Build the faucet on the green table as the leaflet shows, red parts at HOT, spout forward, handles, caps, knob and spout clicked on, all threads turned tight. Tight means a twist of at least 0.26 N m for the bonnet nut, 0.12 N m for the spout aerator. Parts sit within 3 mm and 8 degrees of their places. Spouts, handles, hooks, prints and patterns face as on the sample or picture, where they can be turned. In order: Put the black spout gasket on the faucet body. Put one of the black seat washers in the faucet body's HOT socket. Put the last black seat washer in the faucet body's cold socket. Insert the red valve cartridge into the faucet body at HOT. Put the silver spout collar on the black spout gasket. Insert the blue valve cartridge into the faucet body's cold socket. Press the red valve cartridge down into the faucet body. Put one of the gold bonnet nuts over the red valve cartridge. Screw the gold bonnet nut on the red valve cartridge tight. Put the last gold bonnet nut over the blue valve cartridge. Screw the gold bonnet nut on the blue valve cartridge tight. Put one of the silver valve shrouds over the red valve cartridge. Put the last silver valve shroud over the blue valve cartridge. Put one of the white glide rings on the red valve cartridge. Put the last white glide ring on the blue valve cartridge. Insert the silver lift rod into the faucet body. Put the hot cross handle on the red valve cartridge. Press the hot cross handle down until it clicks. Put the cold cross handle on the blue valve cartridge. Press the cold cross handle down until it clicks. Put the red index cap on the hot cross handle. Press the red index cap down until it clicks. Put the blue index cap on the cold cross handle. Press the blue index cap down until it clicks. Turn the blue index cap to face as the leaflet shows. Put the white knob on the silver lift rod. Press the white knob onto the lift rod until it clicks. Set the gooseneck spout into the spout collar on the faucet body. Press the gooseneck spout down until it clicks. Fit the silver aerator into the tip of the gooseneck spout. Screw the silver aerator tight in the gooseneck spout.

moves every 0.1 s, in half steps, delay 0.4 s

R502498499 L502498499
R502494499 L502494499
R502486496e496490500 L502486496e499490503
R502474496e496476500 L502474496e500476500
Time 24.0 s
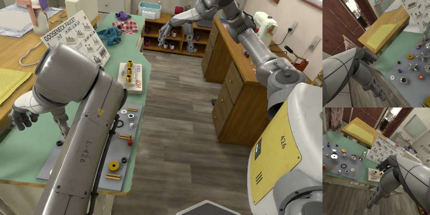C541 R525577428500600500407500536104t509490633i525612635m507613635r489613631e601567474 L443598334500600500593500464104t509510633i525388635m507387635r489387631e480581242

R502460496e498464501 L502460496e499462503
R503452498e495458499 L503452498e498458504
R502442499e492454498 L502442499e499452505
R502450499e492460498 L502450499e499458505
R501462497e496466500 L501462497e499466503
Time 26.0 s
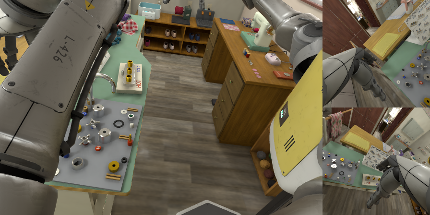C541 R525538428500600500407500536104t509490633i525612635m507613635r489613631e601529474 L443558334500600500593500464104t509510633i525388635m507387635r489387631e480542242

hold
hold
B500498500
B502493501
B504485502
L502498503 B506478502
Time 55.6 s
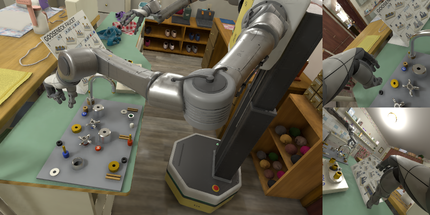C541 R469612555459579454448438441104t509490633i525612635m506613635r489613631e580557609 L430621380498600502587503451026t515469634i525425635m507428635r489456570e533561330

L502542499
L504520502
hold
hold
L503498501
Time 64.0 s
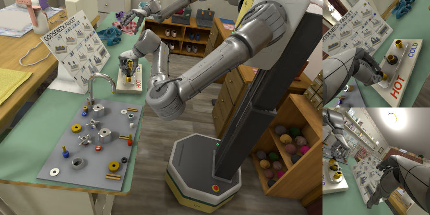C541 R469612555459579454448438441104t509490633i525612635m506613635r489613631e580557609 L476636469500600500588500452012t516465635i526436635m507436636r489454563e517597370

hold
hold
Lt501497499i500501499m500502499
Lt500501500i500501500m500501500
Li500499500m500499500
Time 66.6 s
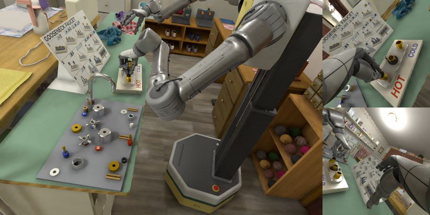C541 R469612555459579454448438441104t509490633i525612635m506613635r489613631e580557609 L477635469500600500588500452000t517456635i526442636m507443636r489456571e517597370

L502518496t501489496i498506498m500504498r500500497
L502518496t501488496r500500497
L502514496499500498500t501488496r500500497
L502506496t501488496r500499497
L502498496t501488496r500499497
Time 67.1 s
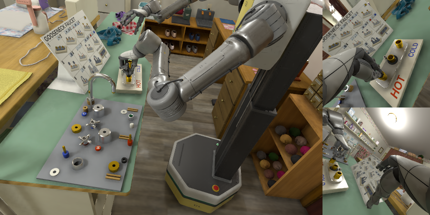C541 R469612555459579454448438441104t509490633i525612635m506613635r489613631e580557609 L476636469499600500588501452000t518454634i526444635m507447634r489456567e518598370

L502484496t501489496r500499497e490486499
L502472496t501489496r500499498
L502478496t501493497i499505498m500502499r500499500
Lt501493497
Lt501491497m500503498r500500501
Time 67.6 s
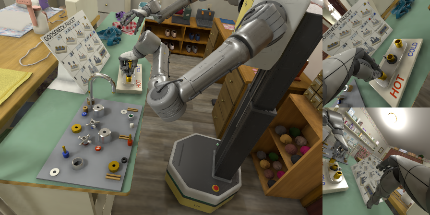C541 R469612555459579454448438441104t509490633i525612635m506613635r489613631e580557609 L477637469500600500588500452000t518453634i525444636m507447635r489455562e518598370

Lt501488496i499506498m499504498
L502498499t500492497i499504498
L502498499t501487496i501494501m500498501
Lt505471489i508455502m502468509r500504518
Lt509454477i507424487m501425502r497485555
Lt510455472i501421470m499411484r493430563
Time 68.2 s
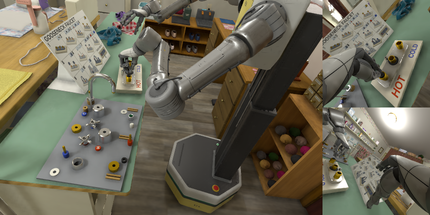C541 R469612555459579454448438441104t509490633i525612635m506613635r489613631e580557609 L477633469500600500588500452000t518453634i526444636m506447634r489454562e516595370

Lt507471478i497449469m497428468r492393525
Lt503487488i496478481m497468479r495409484
Lt501497496i498497497m498489490r499465484
Lt500501499i496509509m499504503r500493495
Lt497514502i490541527m499542520r501527516
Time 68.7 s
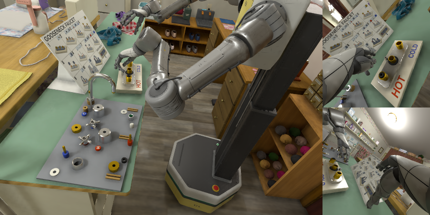C541 R469612555459579454448438441104t509490633i525612635m506613635r489613631e580557609 L477633469500600500588500452029t528404610i531359618m507359631r484412631e516595370

Lt495532497i490576528m500593505r504574513
Lt494546488i495585513m502598465r507598475
Lt495540485i500558499m503560445r507571447
Lt498521485i502528496r503527452
Li501508498
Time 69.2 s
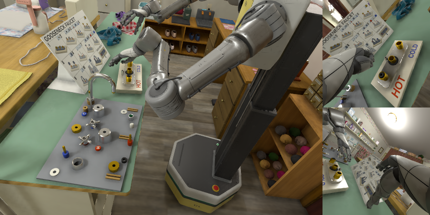C541 R469612555459579454448438441104t509490633i525612635m506613635r489613631e580557609 L477633469500600500588500452003t528411603i519390635m504393636r483387629e516595370

Lt500504498i500504499m500501497r500500492
L502500499i500504499
L502510496
L503518494i500499500
L504512495i500499500
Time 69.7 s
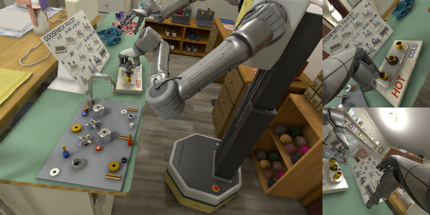C541 R469612555459579454448438441104t509490633i525612635m506613635r489613631e580557609 L477633469500600500588500452000t523451588i519447635m507453581r489457574e516595370

hold
Li500501500
Li500502500
L501500497i500500501
L501504497
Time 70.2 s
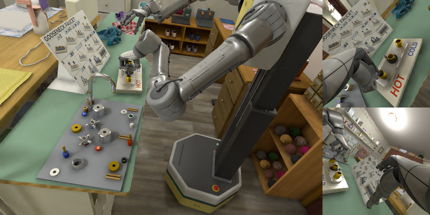C541 R469612555459579454448438441104t509490633i525612635m506613635r489613631e580557609 L477636468500600500588500452000t522452587i519449634m507453580r489457571e518597369

L501506497
L502506499
L503506498
L503506498
L503508498
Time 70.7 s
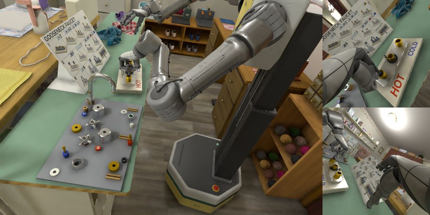C541 R469612555459579454448438441104t509490633i525612635m506613635r489613631e580557609 L477637468500600500588500452000t522452587i519449634m507453580r489457571e518597369

L501510497
L502510499i499498501
Li499497501
L503508498i499496501
hold
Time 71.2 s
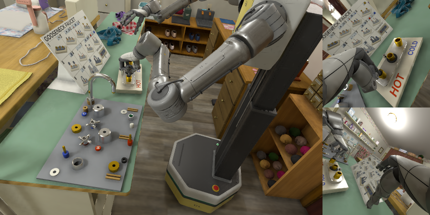C541 R469612555459579454448438441104t509490633i525612635m506613635r489613631e580557609 L477638468500600500588500452000t522453587i519450634m507453580r489457571e518598369

Li499495502
L502504496i499495502
L502496496i499495502
L502482496i499495502
L502468499
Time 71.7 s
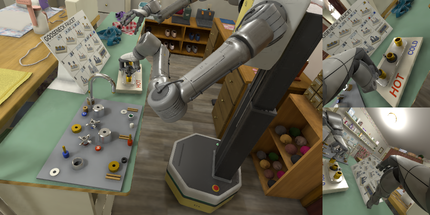C541 R469612555459579454448438441104t509490633i525612635m506613635r489613631e580557609 L477638468500600500588500452000t522453587i519451634m507453580r489457571e519598369

L502464499i500502500
L503476498
Li500502499
L501496497i500501500
hold
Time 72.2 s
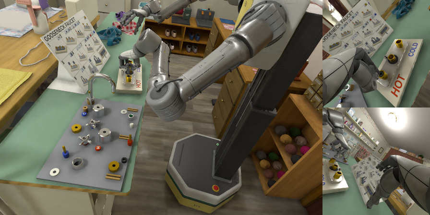C541 R469612555459579454448438441104t509490633i525612635m506613635r489613631e580557609 L477634468500600500588500452000t522453587i518446635m507453580r489457571e518597369

L500500500
L498512501
L495522503
L497524502
L500520500
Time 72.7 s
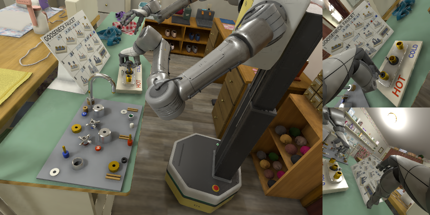C541 R469612555459579454448438441104t509490633i525612635m506613635r489613631e580557609 L477632468500600500588500452000t522453587i519448635m507453580r489457571e517595369

L502516499
L502510499
L502506499
L503510498i500499500
L503512498e498498501
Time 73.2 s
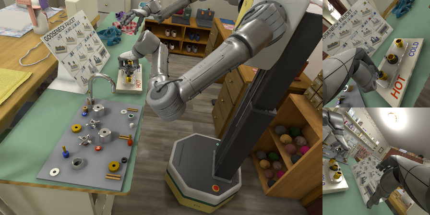C541 R469612555459579454448438441104t509490633i525612635m506613635r489613631e580557609 L476638469500600500588500452000t522453587i519449634m507453580r489457571e518598370

L502514496
L502512496i500497501
Li499497501
L505510497i499497501
Li499497501
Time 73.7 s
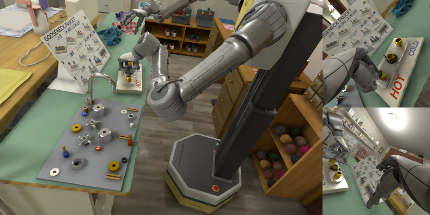C541 R469612555459579454448438441104t509490633i525612635m506613635r489613631e580557609 L476639469499600500588500452000t522453587i519450634m507453580r489457571e518598370

hold
hold
L502494496
L502478496
L501462497i500499500
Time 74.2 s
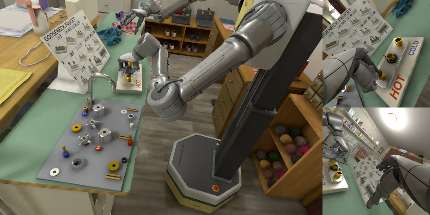C541 R469612555459579454448438441104t509490633i525612635m506613635r489613631e580557609 L476639469499600500588501452000t522453587i519449634m507453580r489457571e518598370

L502458499i500501500
L503472498i500501500
L503488498
hold
hold
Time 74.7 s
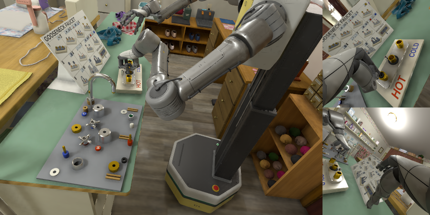C541 R469612555459579454448438441104t509490633i525612635m506613635r489613631e580557609 L476634469500600500588500452000t522453587i519448635m507453580r489457571e517596370

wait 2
Lt500499502i500496501
Lt498501519i498481504m499499512
Lt493519541i499461505m499489534
Lt489543543i504453502m499459549
Lt489553524i504460498m501439538
Lt494533506i503476496m501449517
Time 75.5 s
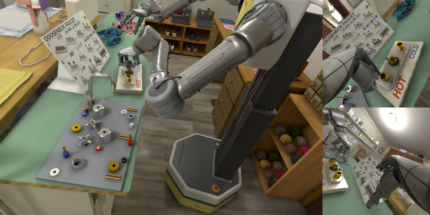C541 R469612555459579454448438441104t509490633i525612635m506613635r489613631e580557609 L476632469500600500588500452000t522452589i519448635m506453581r489457571e516595370

Lt498516498i505486497m501475503
Lt499507498i504493498m501492499
hold
L506498487t500497500i501501500m500503500
L513496467500502500500t501492501i500504500m500508501
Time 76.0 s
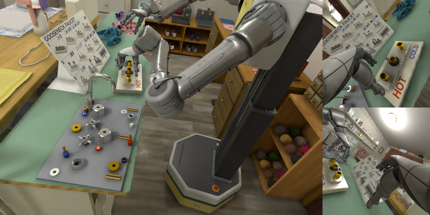C541 R469612555459579454448438441104t509490633i525612635m506613635r489613631e580557609 L476632469500600500588500452092t510503635i521395637m506396636r489457571e516595370

L525494439500504500500t502490500i500506499m500510500
L535494413500504500500t502490500i500504498m500511500
L543498392500506500500t502490500i501503498m500510500e556462393
L549498377500506500500t502490500i501504499m500510500e570446378
L549498370502506499500t502490500i500507500m500510500e585430375
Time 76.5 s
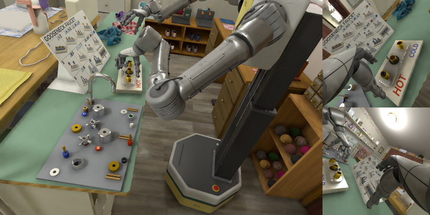C541 R469612555459579454448438441104t509490633i525612635m506613635r489613631e580557609 L477632466500600500587500452095t510505634i525395637m507392636r489457571e517594367

L546500365501508497500t502490500i500510500m500511500
L537500365499508498500t502490500i500511500m500511500
L527502364500506500500t501491500i500511500m500511500
L517506361500506500500t501491500i500510500m500505500
L507508360499508498500t501493500i500510500m500505500
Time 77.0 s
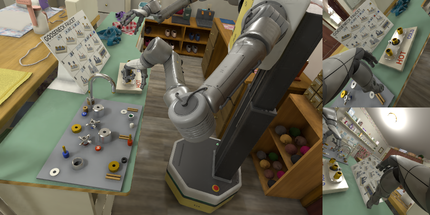C541 R469612555459579454448438441104t509490633i525612635m506613635r489613631e580557609 L488631437499600500585501447066t512488634i526403635m507409635r489457571e535583337

L494508362499508498500t500498500i500505500m500504500
L485508363500506500500t500498500i500505500
L479510364500506500500i500501500
L478510367500506500500t500494499i500504500m500503499r500499498
L481508384500506500500t500499500i500502500m500501500r500500501
